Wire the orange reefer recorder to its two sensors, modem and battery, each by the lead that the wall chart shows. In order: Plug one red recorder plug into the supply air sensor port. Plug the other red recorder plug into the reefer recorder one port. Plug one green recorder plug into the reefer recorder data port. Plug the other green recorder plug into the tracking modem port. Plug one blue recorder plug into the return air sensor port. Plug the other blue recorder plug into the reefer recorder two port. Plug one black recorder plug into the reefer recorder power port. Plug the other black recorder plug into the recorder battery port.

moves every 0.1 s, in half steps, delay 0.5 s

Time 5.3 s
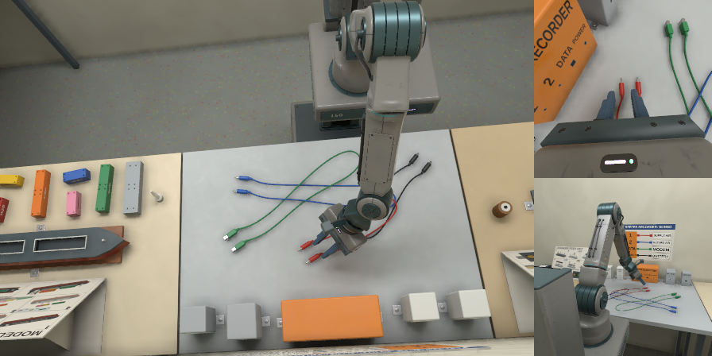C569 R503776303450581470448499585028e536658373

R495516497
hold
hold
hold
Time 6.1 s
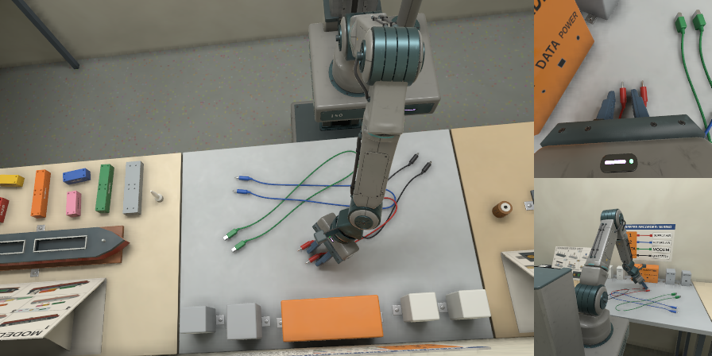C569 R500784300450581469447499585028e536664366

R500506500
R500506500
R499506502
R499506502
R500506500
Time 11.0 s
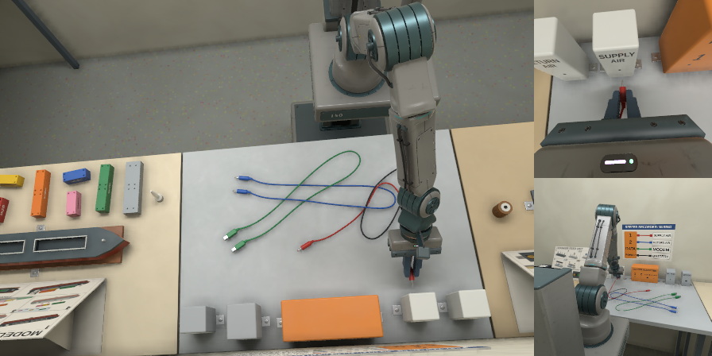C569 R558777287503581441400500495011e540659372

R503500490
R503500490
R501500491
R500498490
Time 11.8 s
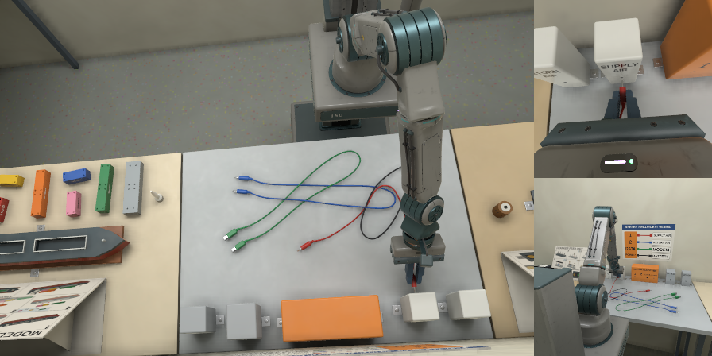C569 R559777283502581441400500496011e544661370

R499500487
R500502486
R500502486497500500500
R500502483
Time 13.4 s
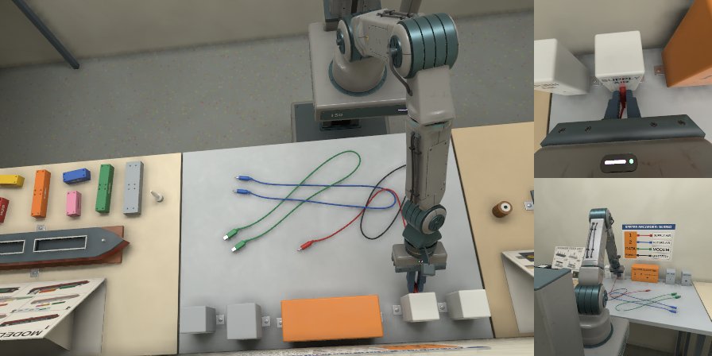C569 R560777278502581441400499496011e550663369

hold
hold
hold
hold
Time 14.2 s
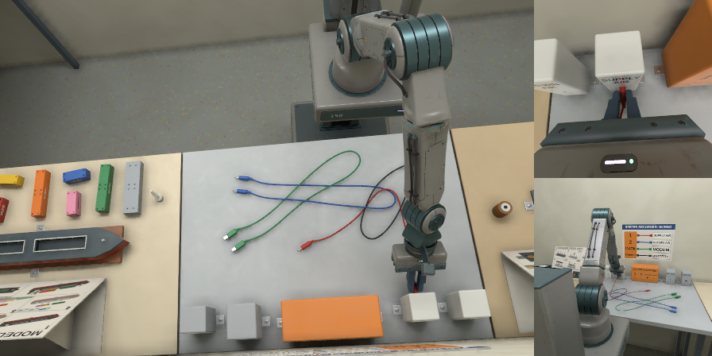C569 R560777278502580441400499495011e548662369

R497484508502502501500
R492468514502504501500
R475456529500514500500
R446460540500526500500
R429474545500534500500
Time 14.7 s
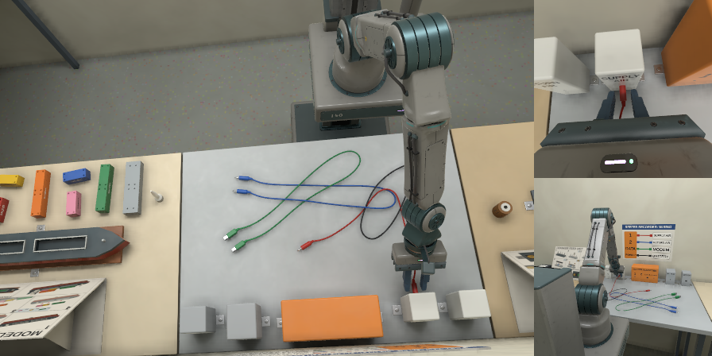C569 R560777279502581441400499495028e548662369

R424490544500536500500
R419500545500538500500
R419500545502538501500
R423500546502536501500
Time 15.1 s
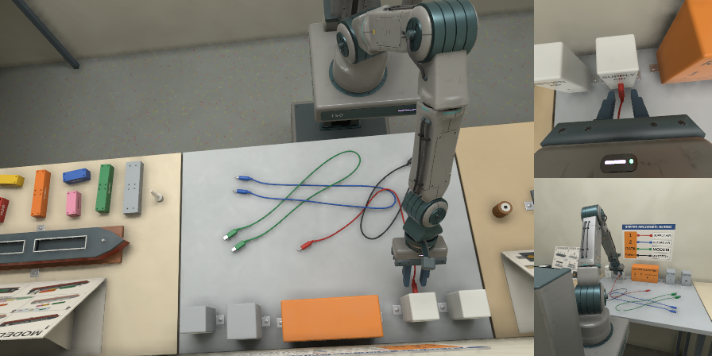C569 R557771282500581441400499500028e558659376

R426502545500536503500
R419504545500538500500
R423504546500536500500
R427506546500536500500
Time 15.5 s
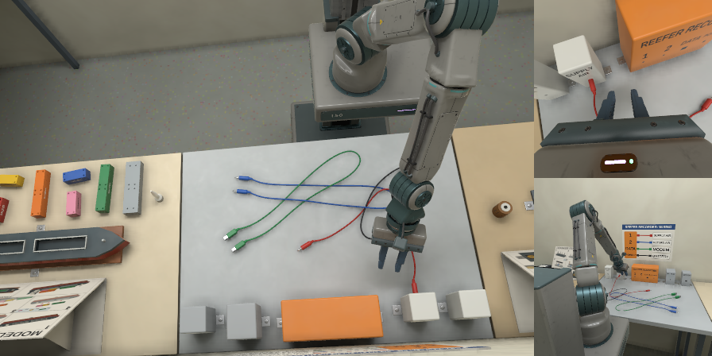C569 R542767291486581443403501525028e566657383

R426510545502536501500
R430520543502536501500
R436530538500536500500
R446540528500532500500
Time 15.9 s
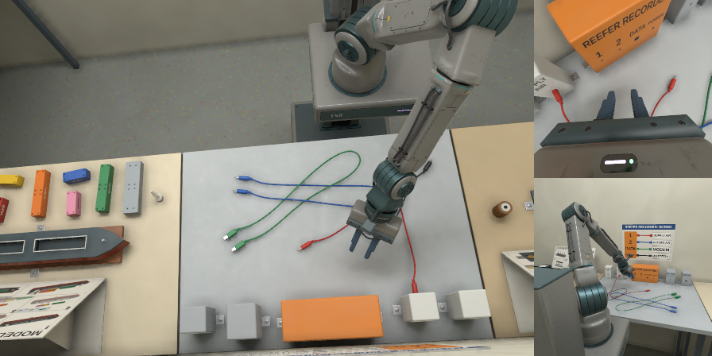C569 R525767300472581449413501549028e575660385

R460546515502524501500
R478540504502516501500
R486528500500510500500
R493514500
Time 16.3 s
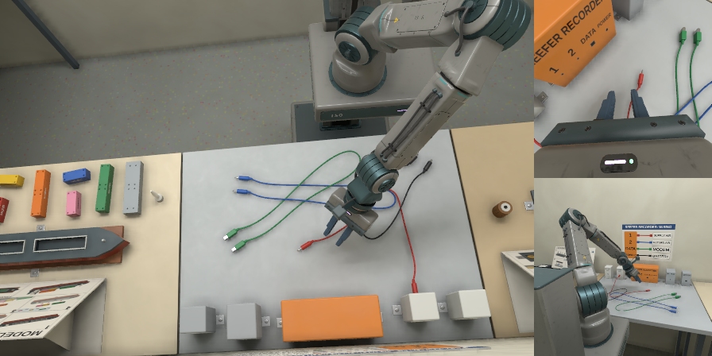C569 R510770310460582459429500570028e581666382

R497506500
hold
hold
R493500493
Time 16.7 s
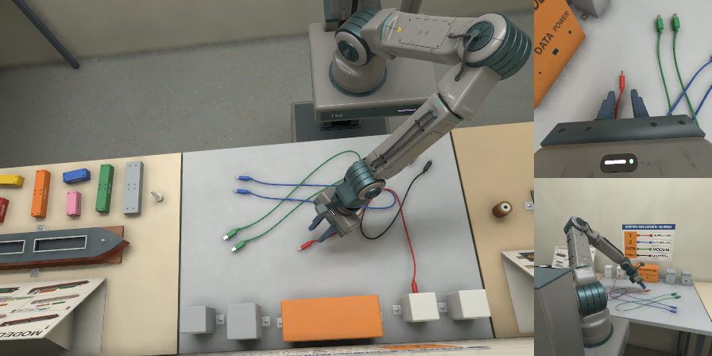C569 R502778313453582467443500582028e584675373

R486500485500502500500
R481502482
R481506482499504502500
R482516484
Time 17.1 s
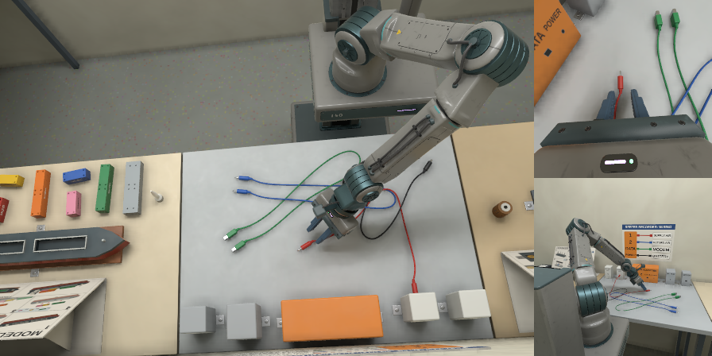C569 R501780313452582468444500583028e583676371

R488524489500502500500
R492522494500502500500
R494516498
R498514499
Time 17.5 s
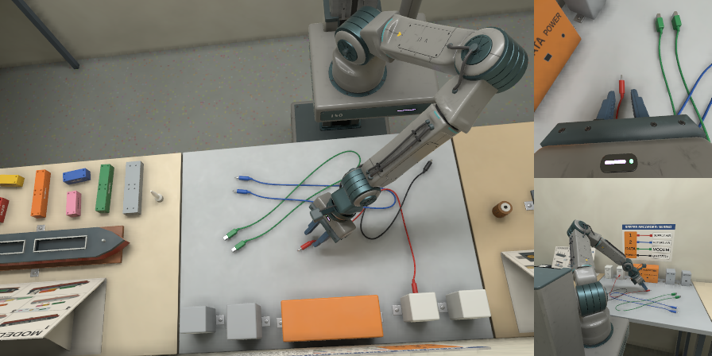C569 R499780310452582468445500584028e583678369

R500510500
hold
hold
R500502500500500500472
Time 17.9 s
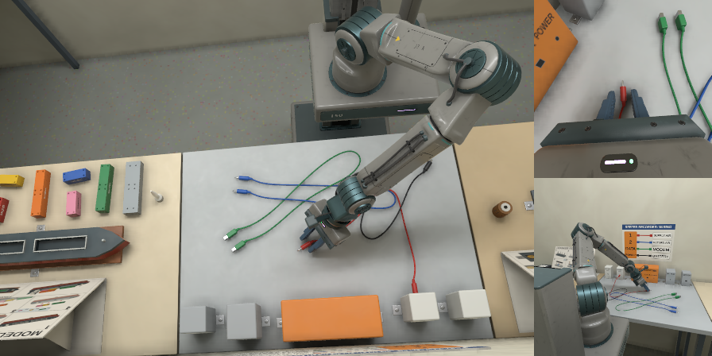C569 R496784308451581469447500585028e581681365

hold
hold
hold
hold
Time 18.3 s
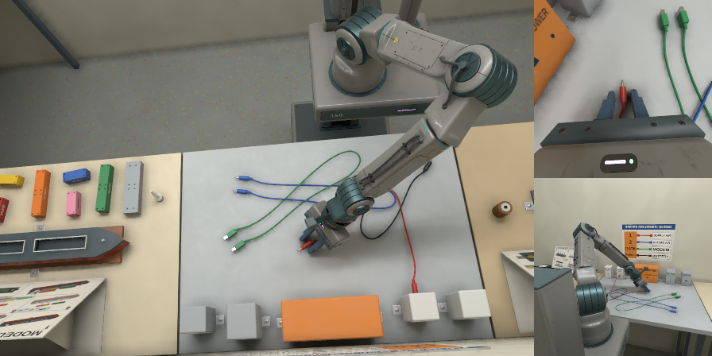C569 R495786308450581469447500585028e579681364

hold
R500498500
R500482500
R501460498500494500500
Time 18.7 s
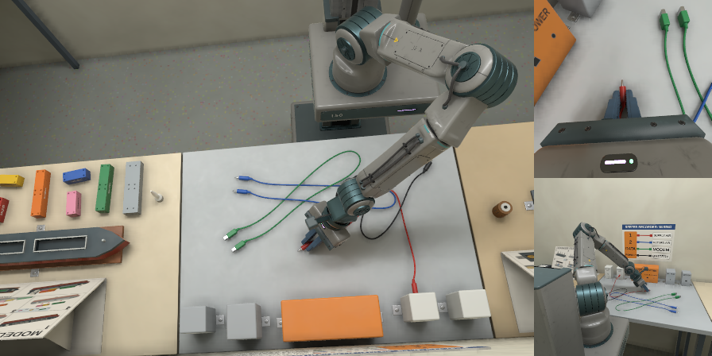C569 R496786308450581469447500585011e579681364

R509442494500482500500
R517436487501472498500
R524446483501466498500
R531464481500464500500
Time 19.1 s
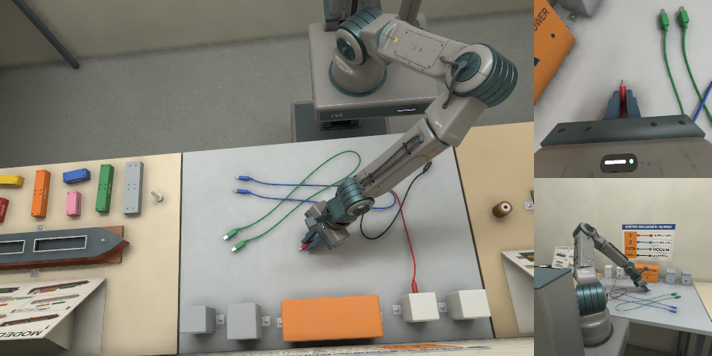C569 R495786308450581469447500585011e579681364

R535476478500464500500
R539482476500464500500
R546490474500462500500e450468521
R546494474498462499500e500496507
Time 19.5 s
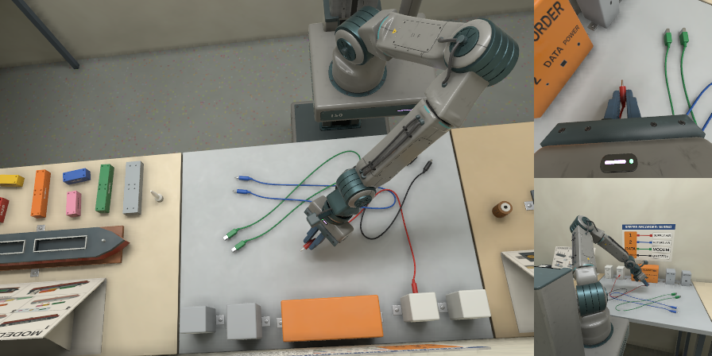C569 R498774306456581462435500576011e577673370

R550498472500462500500e530510497
R551500473500462500500
R549504473500462500500
R546508474500464500500
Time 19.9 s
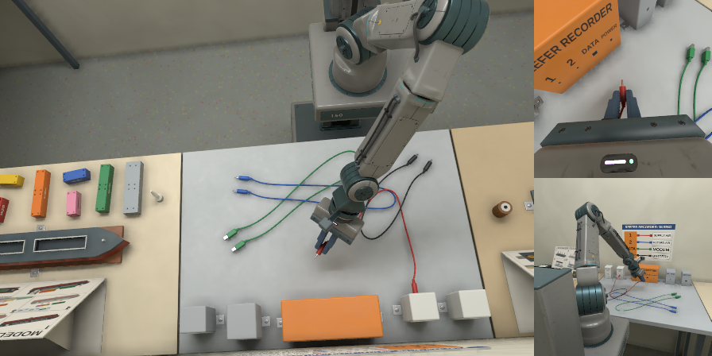C569 R506770302466581452418499557011e561659378

R543518474500464500500
R536526474500464497500
R524528470500468497500
R515524469500476500500
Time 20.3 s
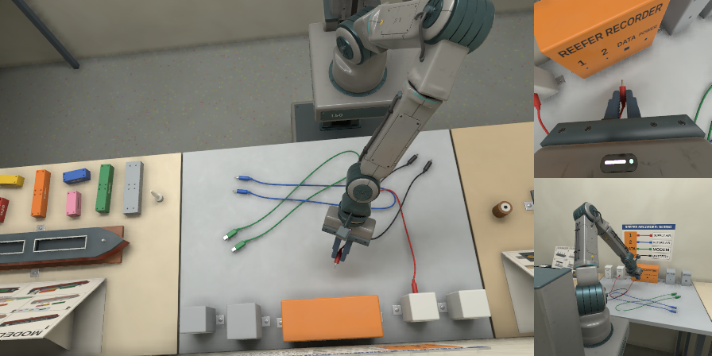C569 R516769296481581445405500533011e563659378

R507518473500484500500
R504512481500488500500
R501504488
hold
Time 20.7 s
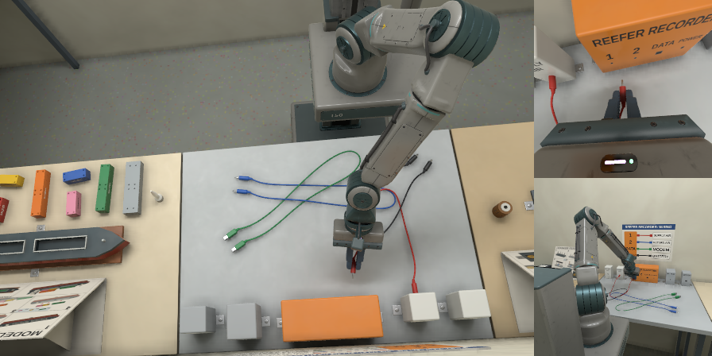C569 R524773291496581442400500507011e566663374

hold
hold
hold
R500500497
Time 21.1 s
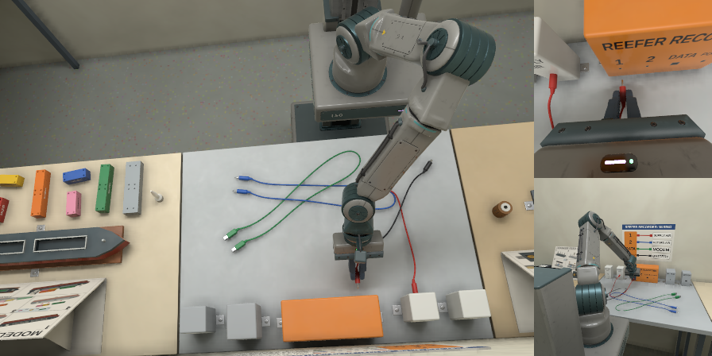C569 R526777286502581442400500495011e565668368

R500500493
R500500490
R501498491
R501498491498500499500
R501498491
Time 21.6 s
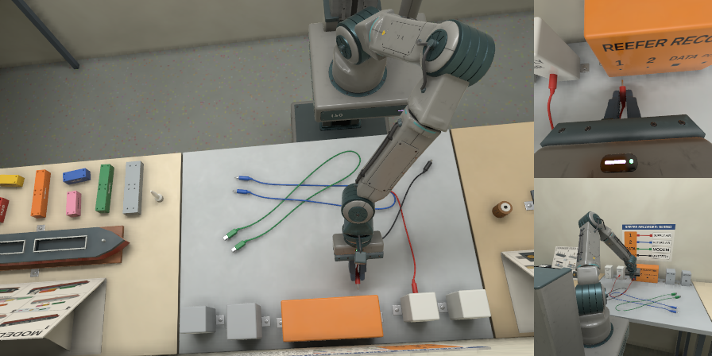C569 R526777285502581442400500495011e565668368

R500498490
R500498490
R500500490
R501500491
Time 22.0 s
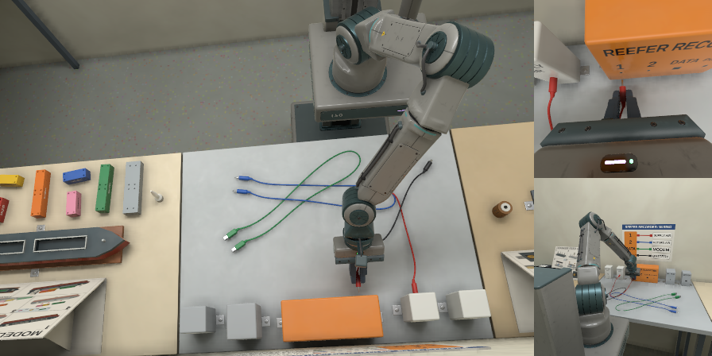C569 R526777283503581442400500495011e565669367

R501500491e508508496
R501500488e508508496
R501500488
R500500486
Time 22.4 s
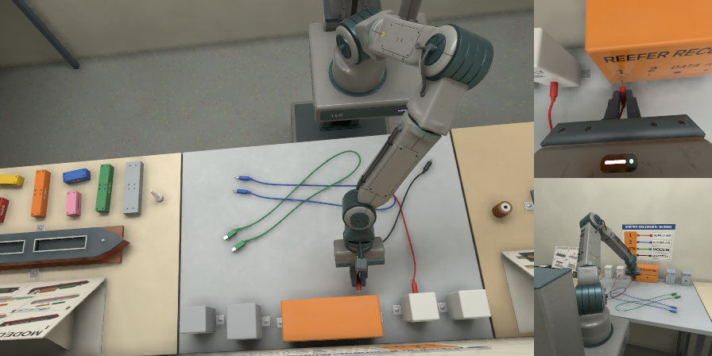C569 R526776281503581441400500495011e565669367

R500500486
R500500486497500500500
R500502486
R500502483
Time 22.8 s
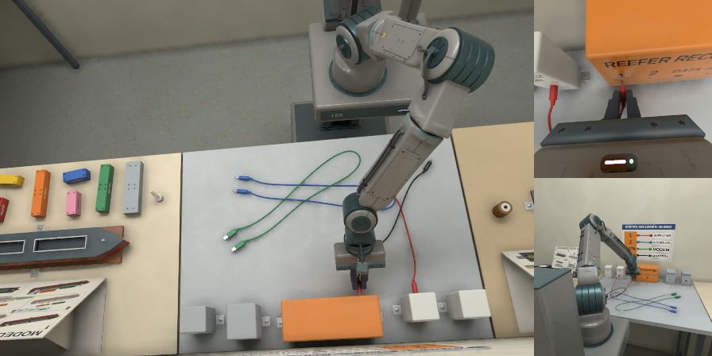C569 R527776280503581441400500495011e565671366

R500502480497500500500
R501502478
hold
R500500486
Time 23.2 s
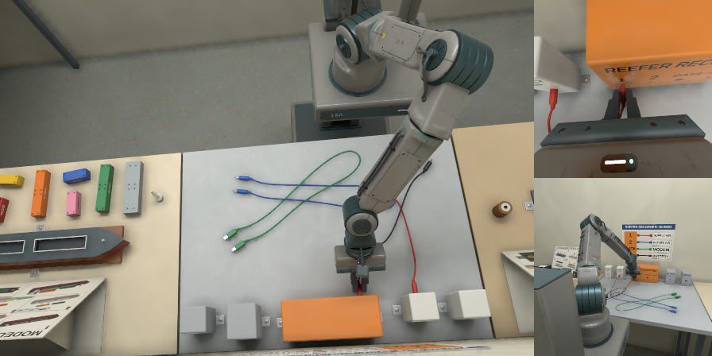C569 R527776278503581441400500495011e565671365

hold
hold
R500500493
R500500500498500499500
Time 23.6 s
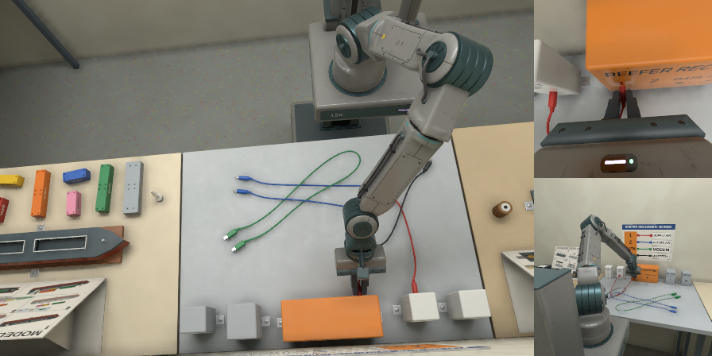C569 R527776277503581441400500495011e565672364

R500500503
R499500504
hold
hold
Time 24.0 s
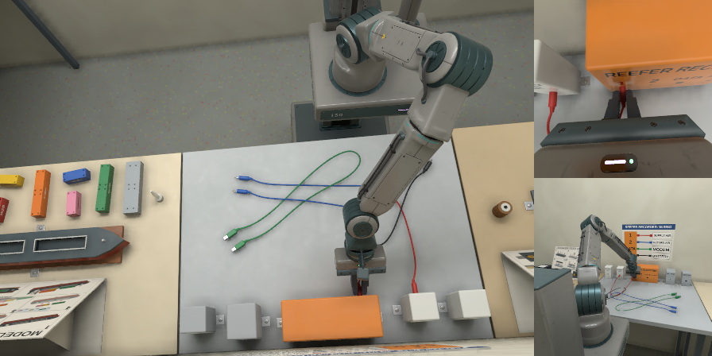C569 R527776277503581441400500495011e565672364

R500500500
hold
hold
hold
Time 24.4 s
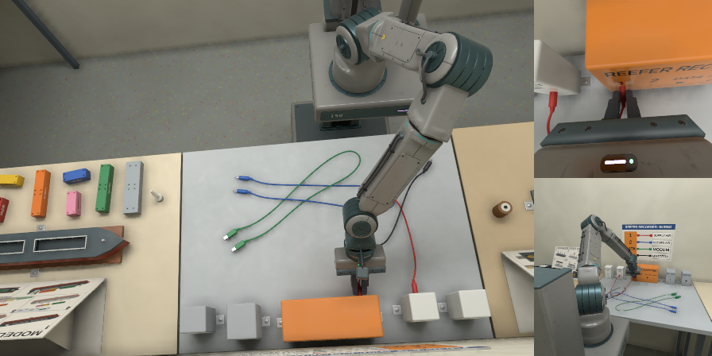C569 R527776277503580441400500495011e565672364

R499500502500500500520
hold
hold
hold
hold
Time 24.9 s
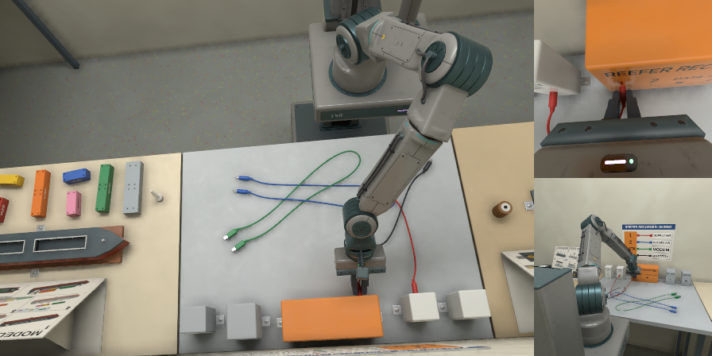C569 R527776277503580441400500495011e565672364

hold
R500492503
R499476512500502500500
R485462524502508501500
R456460537502518501500
R429468545500528500500
R413482546500534500500e487482515
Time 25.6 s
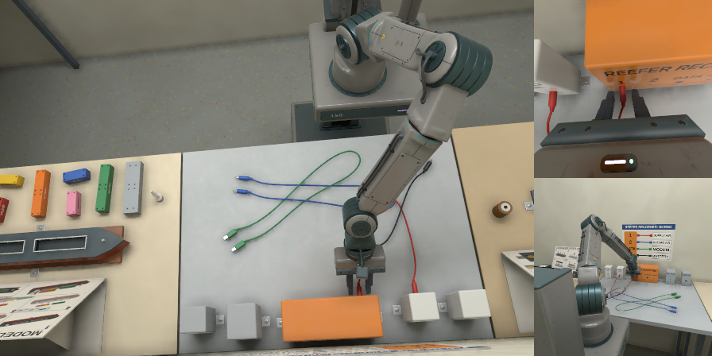C569 R527776277503580441400500495031e565672364

R409492545502538501500
R410500546502538501500
R409500548502538501500
R409500548500536500500
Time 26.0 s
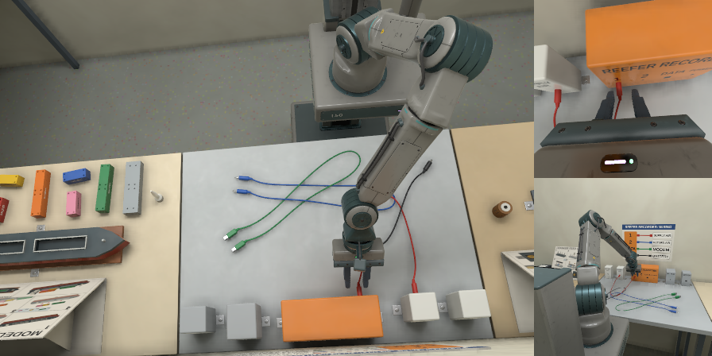C569 R523770282499581441400500501031e563666370

R409500548500536500500e481502492
R410500546503538500500e484506488
R410502546503538500500
R412506547500538500500
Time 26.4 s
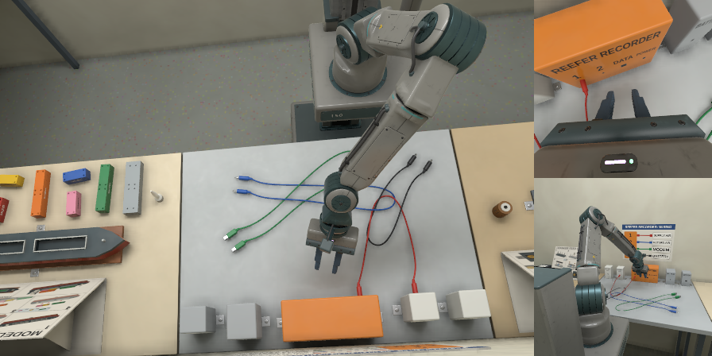C569 R504768291484581444404500527031e560663372

R411512549502538501500
R416522545502536501500
R426532538500534500500e480536459
R441542527500528500500
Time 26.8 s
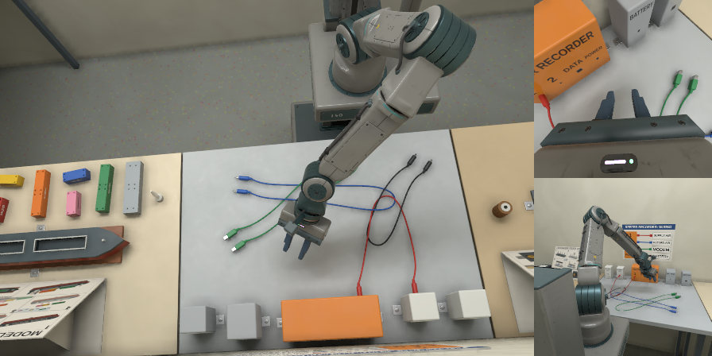C569 R485768301470582451415500552031e556663370

R461544514502522501500
R478538504500514500500
R490524497500508500500
R497510498
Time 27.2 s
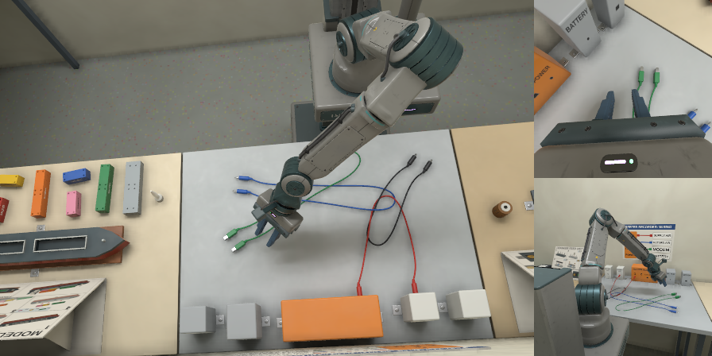C569 R467770311458582461432500573031e550666366

hold
hold
hold
hold
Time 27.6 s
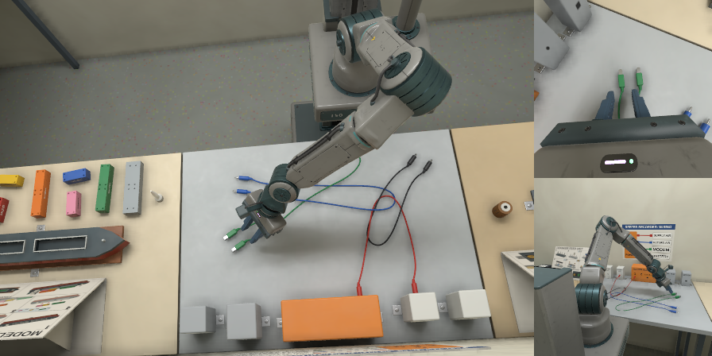C569 R457779314452582469445500583031e547674358

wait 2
R493498493506498505500e507512493
R485496487513496509500
R481496479521496512500
R480500480522496514500
R483510486521496515500
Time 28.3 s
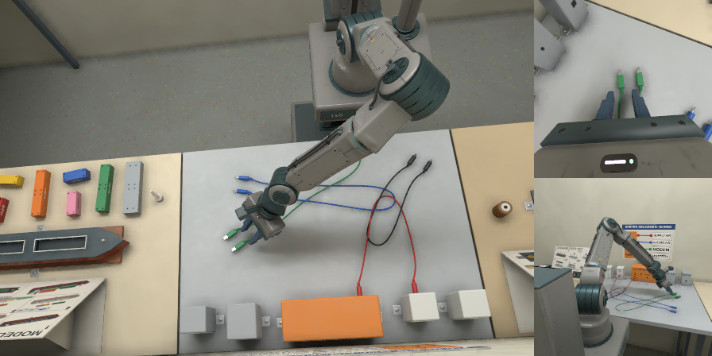C569 R457780314452582469446500584031e547675357

R486520492517498514500
R490522497512498511500
R495520497508498506500
R497512500
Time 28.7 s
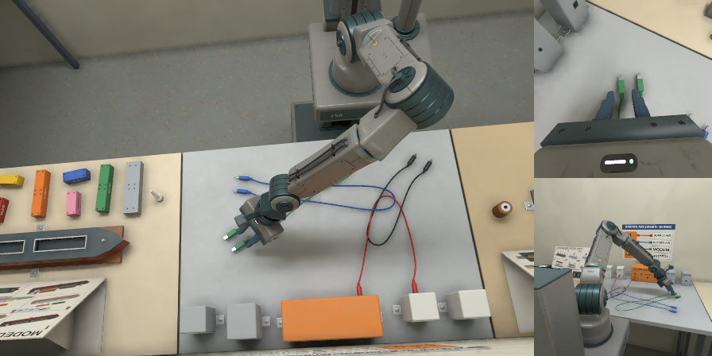C569 R454779311448582475444490582031e551681353

R499510502
hold
hold
R499498502503498500500
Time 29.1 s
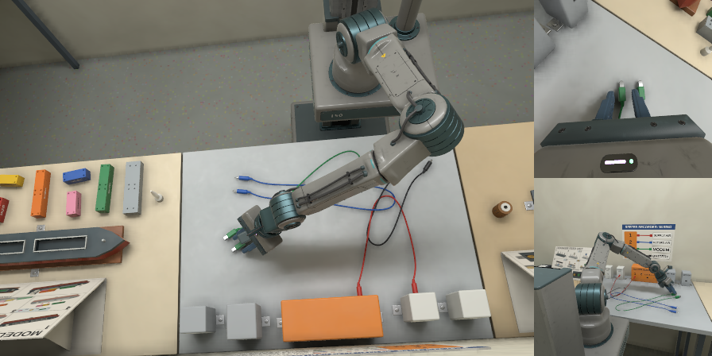C569 R452783309441579484444474579031e558695347

R499494502503496500500
hold
hold
hold
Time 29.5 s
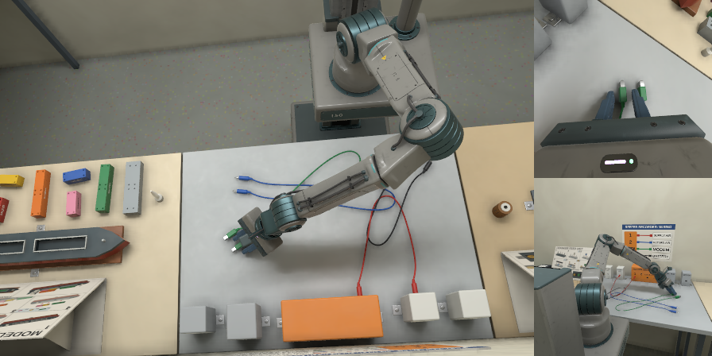C569 R451785309440579485444472578031e558697346

hold
R500498500
R500498500500500500496
hold
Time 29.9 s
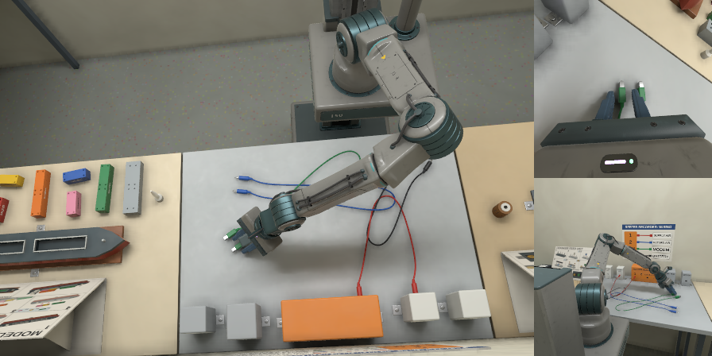C569 R451784309440579485443472577031e558696346

R500498500500500500496
R500498500500500500496
R501500498500500500496
R500500500500500500496
R500500500500500500496
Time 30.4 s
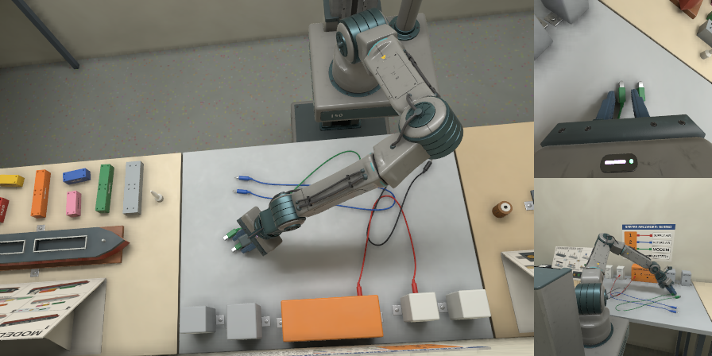C569 R451784309440579485443471577027e558696346

R500500500500500500496
R500500500500500500496
R500500500500500500496
hold
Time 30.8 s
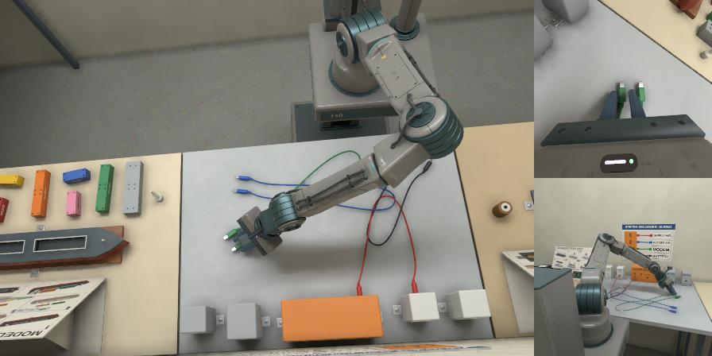C569 R451784309440579485443471577019e558696346

R500500500500500500497
R500500500500500500497
R500500500500500500497
R500500500500500500497
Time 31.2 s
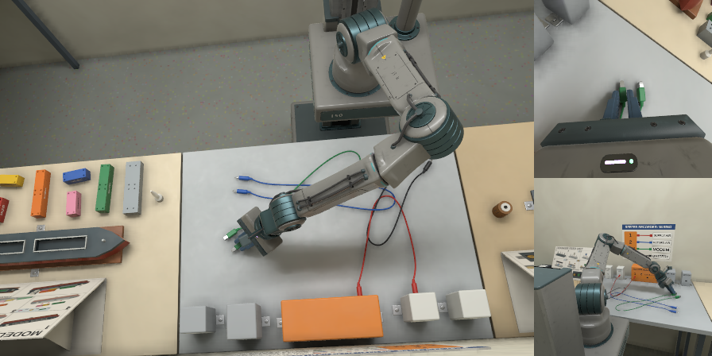C569 R451783309440579485443471577013e558696346

R500500500500500500497
R500500500500500500497
R500500500500500500497
R500500500500500500497
R500490500498498499497
R501470498497498498497
R508454496490494493497
R518450488483486486497
R523456485478482479497
R527466483476480478497
R534478480476480478497
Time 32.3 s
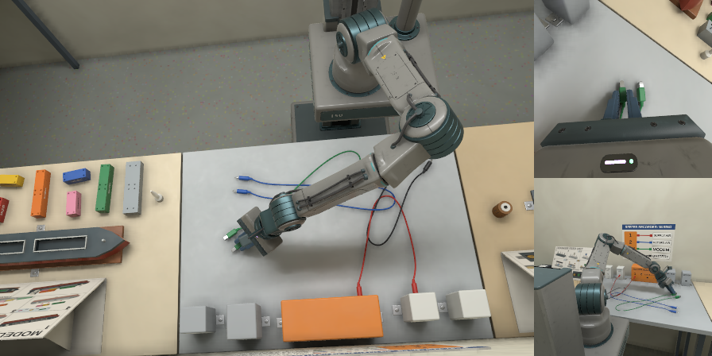C569 R451783309441579485442472577012e558695347

R537482480478480476497
R537488480479480475497
R538492478478478472497
R540494479478478472497
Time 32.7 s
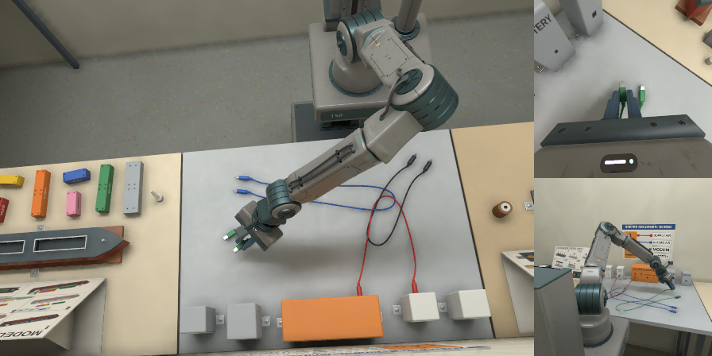C569 R454774307450582471434486574012e550677355

R541496480481480472497
R544496480483480473497
R544498480484480471497
R543498482484480471497e473512490
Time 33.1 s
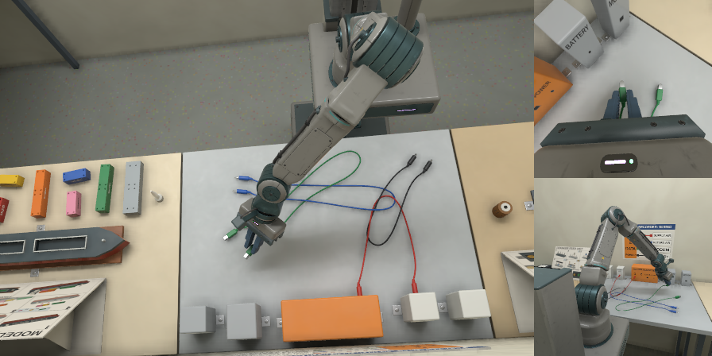C569 R461770303469582452424509564012e533663368

R543498482485480470497
R544498483486480468497
R540500485488480469497
R539498486488480469497
